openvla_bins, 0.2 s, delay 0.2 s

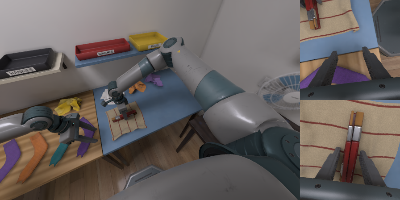R -183 111 729, 1 65 76, -44 -68 59, 47. L -315 198 565, 31 51 80, 38 70 -60, 61. Base. Head -23 49. Camera 648, 0 -65 -76

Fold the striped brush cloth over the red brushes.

128 128 128 128 128 128 93 128 128 128 128 128 128 121 128 128 128 128 128
